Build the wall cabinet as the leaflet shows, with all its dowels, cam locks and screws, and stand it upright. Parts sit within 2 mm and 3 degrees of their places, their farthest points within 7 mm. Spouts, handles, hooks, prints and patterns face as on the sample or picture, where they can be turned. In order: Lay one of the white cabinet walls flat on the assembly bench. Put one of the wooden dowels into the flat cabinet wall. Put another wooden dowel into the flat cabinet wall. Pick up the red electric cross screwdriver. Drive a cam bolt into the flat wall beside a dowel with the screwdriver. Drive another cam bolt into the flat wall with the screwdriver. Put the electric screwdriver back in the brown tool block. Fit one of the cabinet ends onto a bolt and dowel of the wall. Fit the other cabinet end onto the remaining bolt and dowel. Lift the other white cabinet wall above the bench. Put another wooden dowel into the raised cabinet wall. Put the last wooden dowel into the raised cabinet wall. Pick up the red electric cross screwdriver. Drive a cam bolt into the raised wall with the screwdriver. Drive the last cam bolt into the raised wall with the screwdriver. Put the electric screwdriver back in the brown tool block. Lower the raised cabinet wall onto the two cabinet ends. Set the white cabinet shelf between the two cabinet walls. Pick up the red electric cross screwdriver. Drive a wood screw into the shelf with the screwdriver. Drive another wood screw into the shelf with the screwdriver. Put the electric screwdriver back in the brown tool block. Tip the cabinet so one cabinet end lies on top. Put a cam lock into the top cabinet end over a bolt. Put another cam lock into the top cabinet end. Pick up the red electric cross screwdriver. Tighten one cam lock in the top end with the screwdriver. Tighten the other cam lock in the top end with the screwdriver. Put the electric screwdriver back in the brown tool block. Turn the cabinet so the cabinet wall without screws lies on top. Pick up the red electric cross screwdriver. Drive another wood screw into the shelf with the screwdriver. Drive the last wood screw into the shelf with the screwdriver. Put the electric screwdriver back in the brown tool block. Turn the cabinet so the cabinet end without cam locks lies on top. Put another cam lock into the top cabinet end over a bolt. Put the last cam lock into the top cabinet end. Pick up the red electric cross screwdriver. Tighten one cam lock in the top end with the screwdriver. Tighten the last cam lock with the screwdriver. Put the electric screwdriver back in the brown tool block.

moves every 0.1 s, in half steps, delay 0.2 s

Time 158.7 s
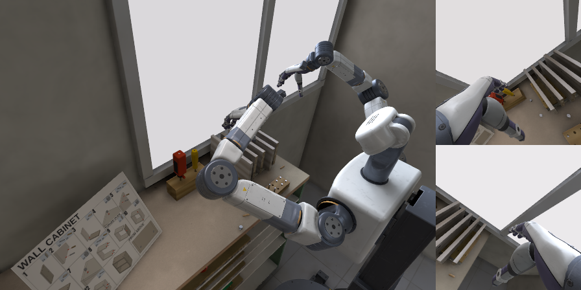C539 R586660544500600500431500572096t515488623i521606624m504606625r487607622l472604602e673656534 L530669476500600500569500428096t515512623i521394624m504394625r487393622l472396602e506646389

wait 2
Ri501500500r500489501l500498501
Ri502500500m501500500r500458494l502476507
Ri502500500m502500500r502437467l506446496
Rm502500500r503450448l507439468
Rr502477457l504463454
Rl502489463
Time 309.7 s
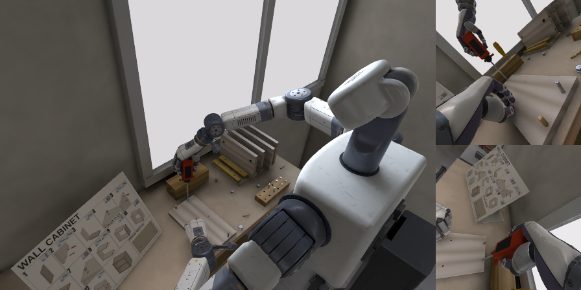C539 R478708460497600499404497471036t512523624i522573625m504575625r488569622l472571609e580642484 L492749418490590542521543412002t515461624i524444625m506444625r490459566l479461559e480686302

R500498503502470499500
R497498503502460499500
R497498503500458500500
R497498503500460500500e481514487
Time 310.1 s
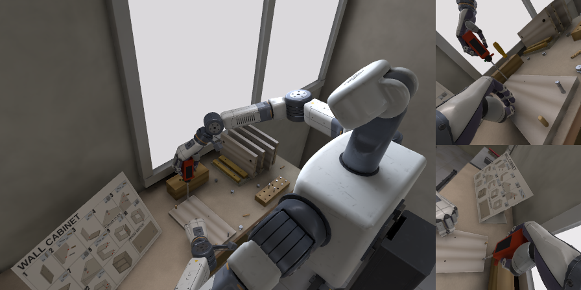C539 R479708460498600499409497459036t512523624i522573625m504575625r488569622l472571609e580644484 L492749418490590542521543412002t515461624i524444625m506444625r490459566l479461559e480686302

R498500501500462500500
R498502501502474499500
R498504501500490500500
R498504501502514499500t504533488
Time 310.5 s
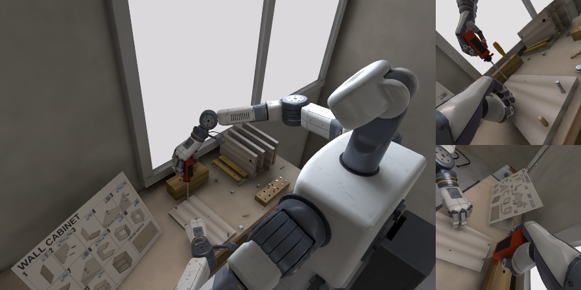C539 R479708461497600498423497437036t512523624i522573625m504575625r488569622l472571609e577647481 L492749418490590542521543412002t515461624i524444625m506444625r490459566l479461559e480686302

R500504503502530499500
R498504501500540500500
R498504501500542500500e518470516
R498504501500542500500
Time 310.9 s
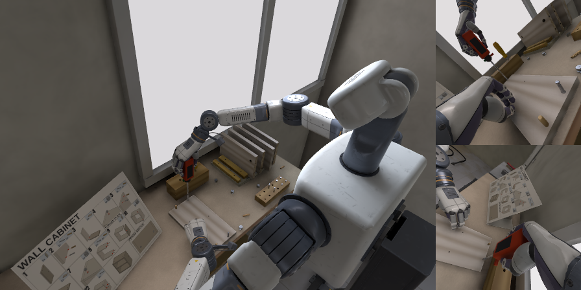C539 R479708460498600499417497445036t512523624i522573625m504575625r488569621l472571609e578647482 L492749418490590542521543412002t515461624i524444625m506444625r490459566l479461559e480686302

R497502500500538500500
R497500500500524500500
hold
hold
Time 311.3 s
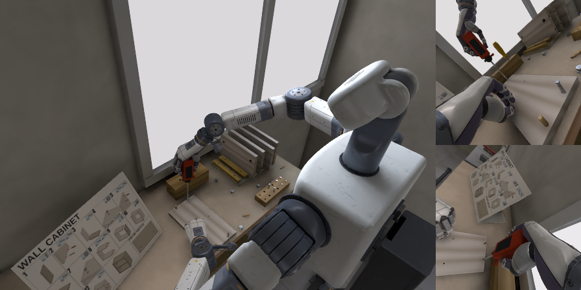C539 R479708460497600499405497469036t512523624i522573625m504575625r488569621l472571609e580642484 L492749418490590542521543412002t515461624i524444625m506444625r490459566l479461559e480686302

hold
R497498500
R497498500500498500500
R496498501502486499500
R497498503502470499500
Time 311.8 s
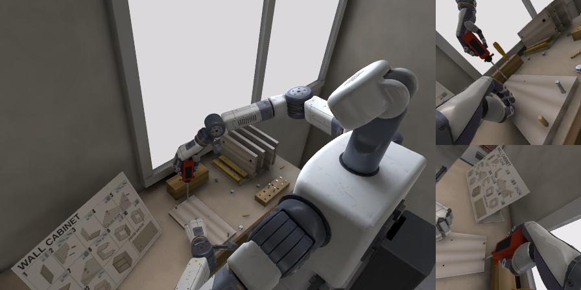C539 R479708460497600499404497471036t512523624i522573625m504575625r488569621l472571609e580641485 L492749418490590542521543412002t515461624i524444625m506444625r490459566l479461559e480686302

R497498503500460500500
R497498503500458500500
R497498503500460500500 Lt499519504
R498500501500462500500
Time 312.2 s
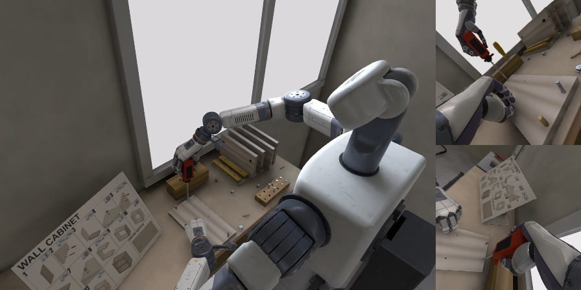C539 R478708460497600499412497453036t512523624i522573625m504575625r488569621l472571609e579644484 L492749418490590542521543412002t515461624i524444625m506444625r490459566l479461559e480686302

R498504501500474500500e484508490
R498506501500490500500
R497504503502514499500
R497504503500530497500
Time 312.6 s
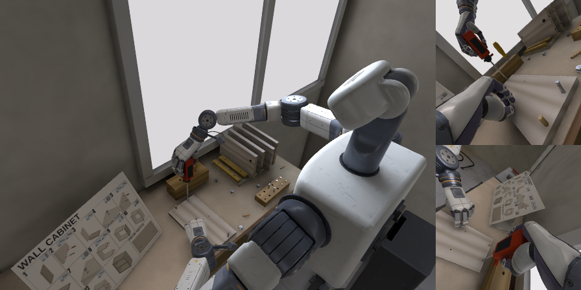C539 R478708460497600498424497435036t512523624i522573625m504575625r488569621l472571609e576648481 L492749418490590542521543412001t515461624i524444625m506444625r490459566l479461559e480686302

R498504501500540500500 Lt499520503
R498504501500542500500e517474514
R498504501500542500500
R497502500500538500500e508466509
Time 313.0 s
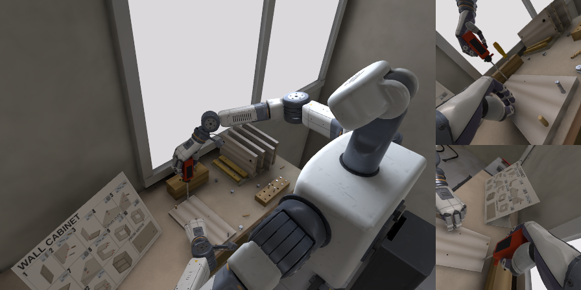C539 R478708460497600499413497451036t512523624i522573625m504575625r488569621l472571609e578645483 L492749418490590542521543412001t515461624i524444625m506444625r490459566l479461559e480686302

R497500500500524500500 Lt498520502
R498500501500510500500
R497500503
hold
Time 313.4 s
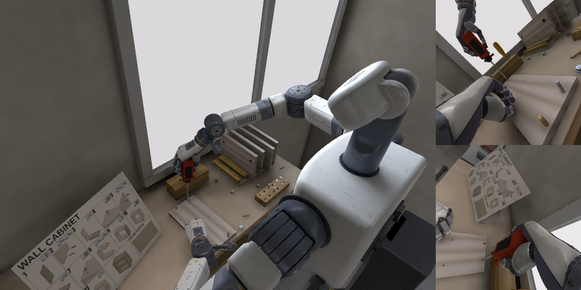C539 R479708460497600500404497471036t512523624i522573625m504575625r488569621l472571609e580640485 L492750418490590542521543412001t515461624i524444625m506444625r490459566l479461559e480686302

hold
R498498501
R500498503500498500500
R500498503500486500500 Lt499519504
R498498504500470500500
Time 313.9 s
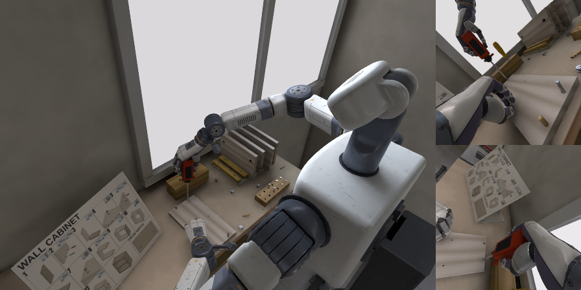C539 R479708460497600499404497471036t512523624i522573625m504575625r488569621l472571609e580640485 L492750418490590542521543412002t515461623i524444625m506444625r490459566l479461559e480686302

R498498504500460500500
R500498503500460500500
R498498501502460499500e481514487 Lt499519504
R498500501502462499500
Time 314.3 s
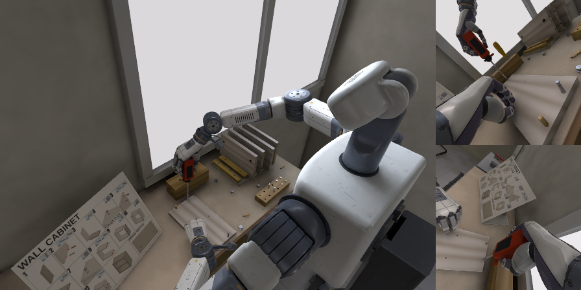C539 R479708461497600499412497453036t512523624i522573625m504575625r488569621l472571609e579643484 L492750418490590542521543412002t515461623i524444625m506444625r490459566l479461559e480686302

R498502501500474500500 Lt499518504
R498504501500490500500
R498504501502512499500
R497504503500530497500
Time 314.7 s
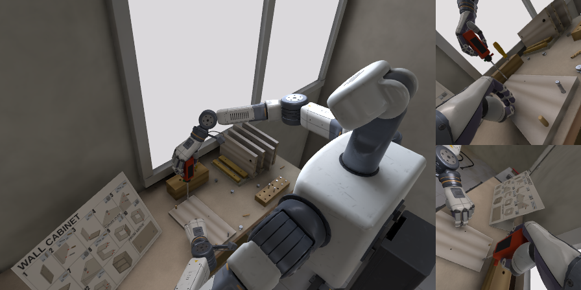C539 R479708460497600498424496435036t512523624i522573625m504575625r488569621l472571609e576646481 L492749418490590542521543412001t515461624i524444625m506444625r490459566l479461559e480686302

R497504503499540498500
R498504501500542500500e514470514
R498504501500542500500
R497502500500538500500 Lt498519503
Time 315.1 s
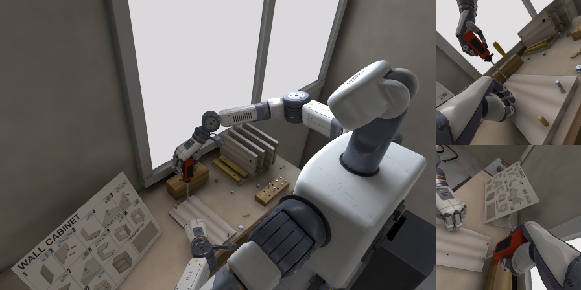C539 R479708460497600498413497451036t512523624i522573625m504575625r488569621l472571609e578645483 L492749418490590542521543412001t515461624i524444625m506444625r490459566l479461559e480686302

R497500500500524500500
hold
hold
hold
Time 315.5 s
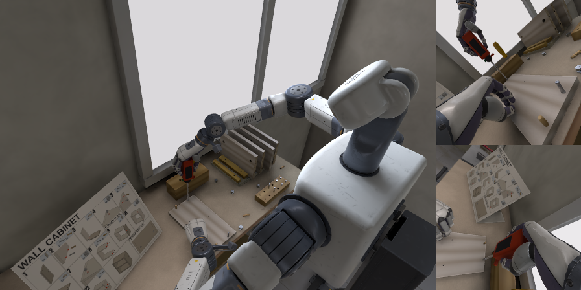C539 R479708460497600499404497471036t512523624i522573625m504575625r488569621l472571609e580639485 L492749418490590542521543412001t515461624i524444625m506444625r490459566l479461559e480686302

R497498503
R497496503
R497492503500492500500t504532489i498481495m501486496
R498490501500482500500 Lt499520503
R498490504502472499500
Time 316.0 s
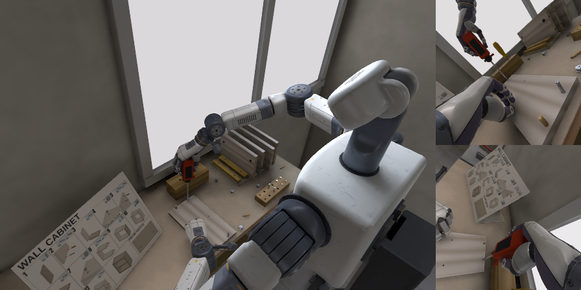C539 R479708460497600499405497470036t512523624i522573625m504575625r488569621l472571609e580639485 L492749418490590542521543412001t515461624i524444625m506444625r490459566l479461559e480686302

R500492503502466499500
R497492503500462500500e487518490
R498496501499460498500e481520487
R496496501497462500500
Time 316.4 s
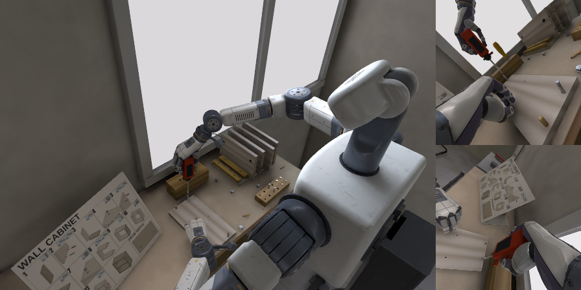C539 R479706461497600499412497453036t512523624i521573625m505575625r488569621l472571609e579641484 L492749418490590542521543412002t515461624i524444625m506444625r490459566l479461559e480686302

R498498501498466501500
R497498500500478500500
R498500501500490500500
R498500501
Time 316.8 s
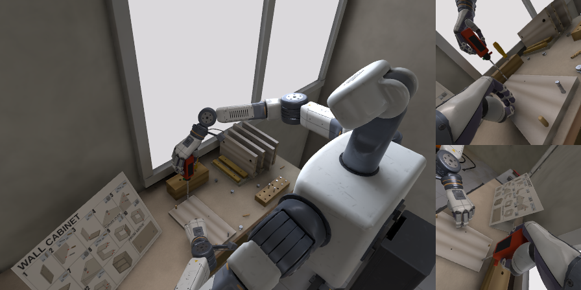C539 R479706461497600497426496433036t512523624i521573625m505575625r488569621l472571609e576645481 L492749418490590542521543412002t515461624i524444625m506444625r490459566l479461559e480686302

hold
hold
R496504501
R494506502
R496508501
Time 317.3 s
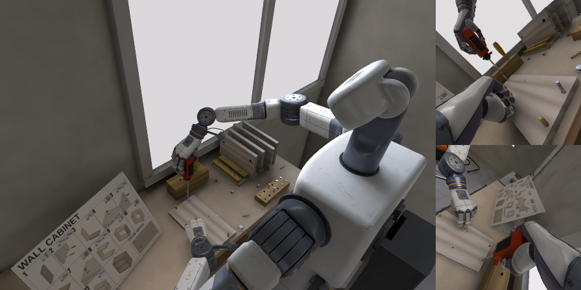C539 R479706461498600497428496431036t512523624i521573625m505575625r488569621l472571609e575646481 L492749418490590542521543412002t515461624i524444625m506444625r490459566l479461559e480686302

R497504503
R498502501
hold
hold
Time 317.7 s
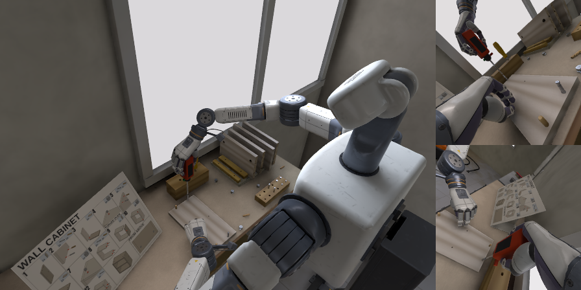C539 R478707461498600497428496431036t512523624i521573625m505575625r488569621l472571609e575647480 L492749418490590542521543412002t515461624i524444625m506444625r490459566l479461559e480686302

R497500500
R499500498
R499502498
hold
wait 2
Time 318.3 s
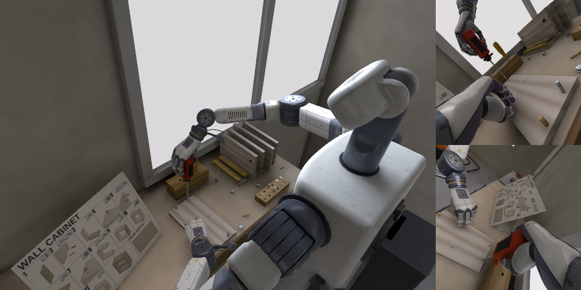C539 R479707461498600497428496431036t512523624i521573625m505575625r488569621l472571609e575647480 L492749418490590542521543412002t515461624i524444625m506444625r490459566l479461559e480686302

R497502500
hold
hold
hold
R498500501
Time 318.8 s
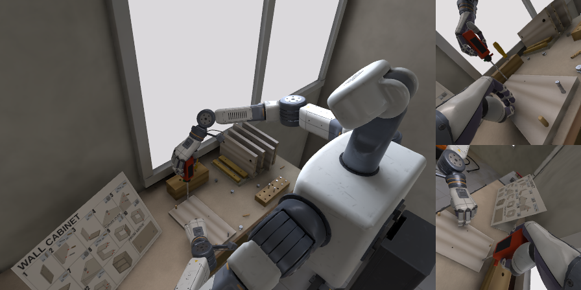C539 R479708460498600497428496431036t512523624i521573625m505575625r488569621l472571609e575647480 L492749418490590542521543412002t515461624i524444625m506444625r490459566l479461559e480686302

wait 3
R497502503
Lt498519503
hold
R498502501
Lt499518504
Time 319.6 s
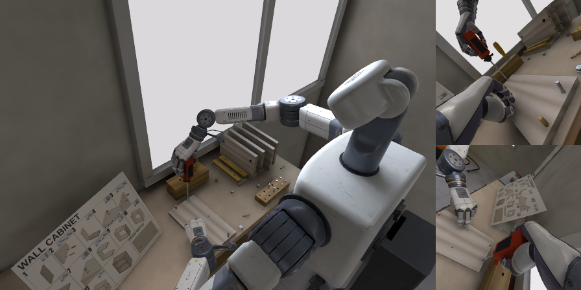C539 R478708461497600497428496431036t512523624i521573625m505575625r488569621l472571609e575647480 L492749418490590542521543412002t515461624i524444625m506444625r490459566l479461559e480686302

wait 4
R498498501
R498494501 Lt499519503
R497492503e500488503
R497494503
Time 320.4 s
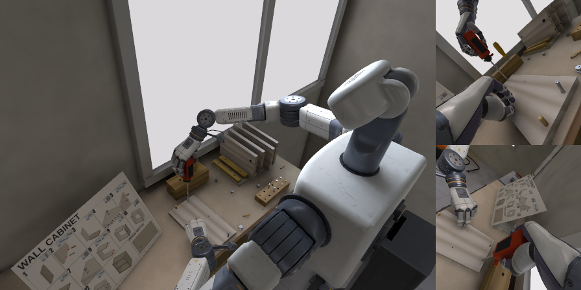C539 R479708460498600497428496431036t512523624i521573625m505575625r488569621l472571609e575647480 L492749418490590542521543412001t515460624i524444625m506444625r490459566l479461559e480686302

hold
R498502501
hold
hold
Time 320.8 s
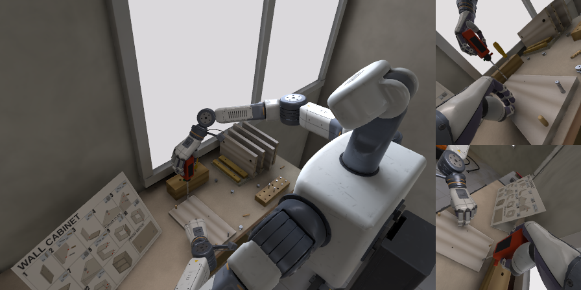C539 R479707461498600497428496431036t512523624i521573625m505575625r488569621l472571609e575646481 L492749418490590542521543412001t515460624i524444625m506444625r490459566l479461559e480686302

Lt498520503
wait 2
R498500501
R498502501
hold
R498502501
Lt499520502
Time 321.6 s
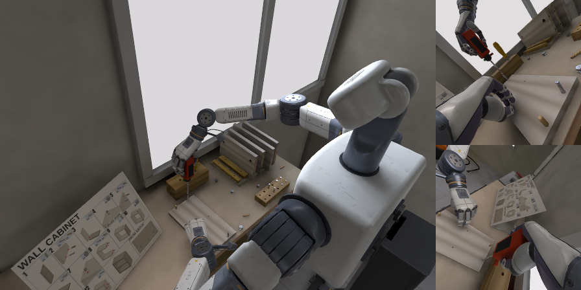C539 R479707461498600497428496431036t512523624i521573625m505575625r488569621l472571609e575646481 L492749418490590542521543412001t515461624i524444625m506444625r490459566l479461559e480686302

R497502500
hold
hold
R498502501i500482495m499487496
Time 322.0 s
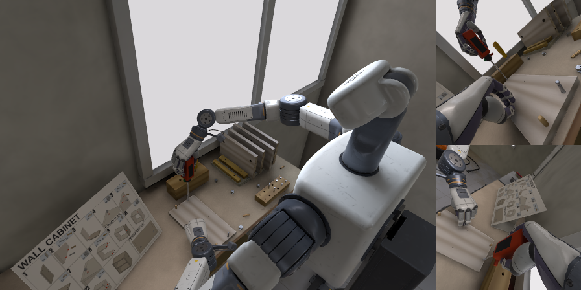C539 R479708461498600497428496431036t512523624i521573625m505575625r488569621l472571609e575646481 L492750418490590542521543412002t515461623i524444625m506444625r490459566l479461559e480686302

Lt499519504
Lt499518504
hold
R498502501502500499500 Lt499518504
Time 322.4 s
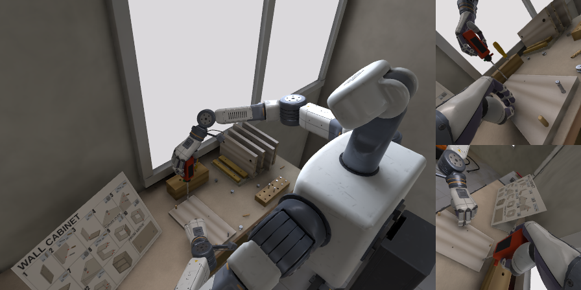C539 R479708461497600497428496431036t512523624i521573625m504575625r488569621l472571609e575647481 L492750418490590542521543412002t515462623i524444625m506444625r490459566l479461559e480686302

hold
hold
R498496501 Lt499518504
R498494501 Lt499517504
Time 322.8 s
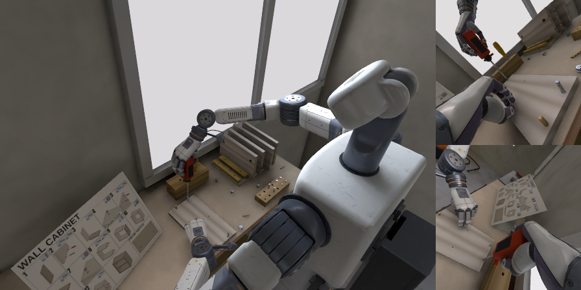C539 R479708461498600498428497431036t512523624i521573625m504575625r488569621l472571609e575646480 L492750418490590542521543412002t515461623i524444625m506444625r490459566l479461559e480686302

R497492503
R494496502 Lt499516504
R494498502
hold
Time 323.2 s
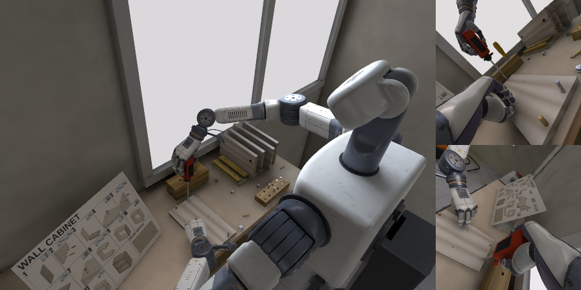C539 R479707461498600498428497431036t512523624i521573625m504575625r488569621l472571609e575646481 L492750418490590542521543412001t515461623i524444625m506444625r490459566l479461559e480686302

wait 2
R497502500
hold
Lt499518503
R497502503
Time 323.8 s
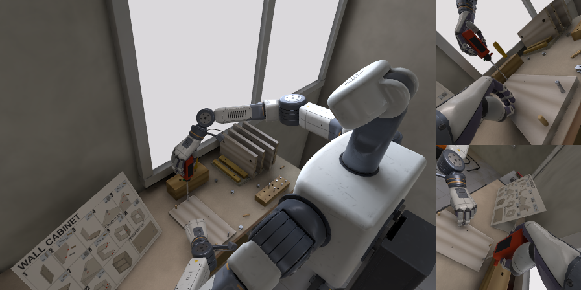C539 R478707461498600498428497431036t512523624i521573625m504575625r488569621l472571609e574646480 L492749418490590542521543412001t515460624i524444625m506444625r490459566l479461559e480686302

hold
hold
R498500501 Lt499518503
hold
